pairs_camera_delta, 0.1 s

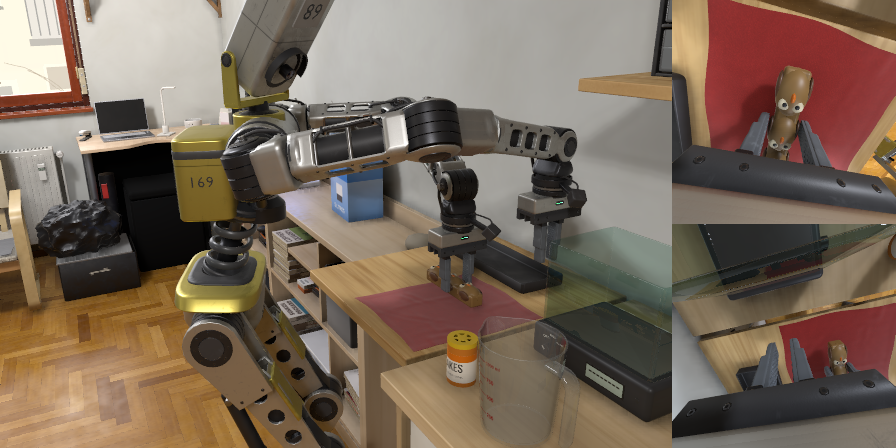R 394 57 1118, 4 95 32, -91 16 -37, 18. L 248 121 1227, 4 95 32, -91 16 -37, 41. Base. Camera 568, -4 -95 -32

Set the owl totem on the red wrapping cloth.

R: position x=+0 y=+0 z=+0 | L: position x=+1 y=+5 z=+0 rotation rx=+0.0 ry=+0.0 rz=+0.0 grip=-10 | base forward=+0 left=+0 turn_left=+0.0
